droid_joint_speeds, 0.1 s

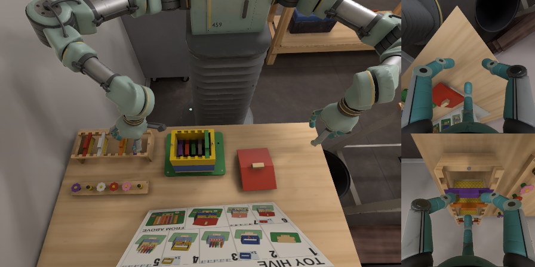R joints 108 48 -121 107 -130 107 -126, 476 -364 93, 0 -38 -93, 86 -47 19, 54, tips 0 -35 146, 30 18 146, -31 18 147. L joints 79 52 -74 104 -137 122 87, 487 288 104, 0 0 -100, 21 98 0, 59, tips 0 38 146, 33 -19 147, -33 -19 147. Torso joints 318. Base. Camera 781 -106 705, -46 -1 -89, 3 100 -3

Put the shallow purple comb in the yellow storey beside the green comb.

[0.00, 0.00, 0.00, 0.00, 0.00, 0.00, 0.00, 0.62, 0.000, 0.000, 0.000, 0.000, 0.000, 0.000, 0.000, 0.000, 0.000, 0.00, 0.00, 0.00, 0.00, 0.00, 0.00, 0.00, 0.58, 0.000, 0.000, 0.000, 0.000, 0.000, 0.000, 0.000, 0.000, 0.000, 0.000, 0.000, 0.000, 0.00]
